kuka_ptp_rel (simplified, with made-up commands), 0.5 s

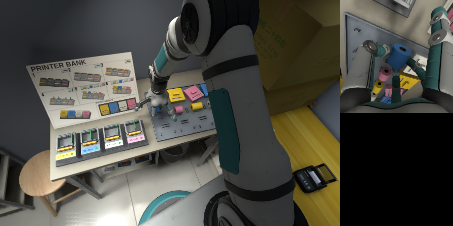R joints 9 48 102 0 29 35, 582 -81 79, 1 0 -100, 73 -69 1, 33, tips 0 -26 146, 94 -30 144, 17 23 146, -12 15 145, -100 -33 140. Torso joints 842. Base. Camera 148 174 815, 44 -34 -83, -49 -87 10

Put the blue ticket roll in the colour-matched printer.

PTP_REL {A1 -11.89, A2 -2.78, A3 0.30, A4 -0.21, A5 2.50, A6 12.07}
GRIP(18.6)
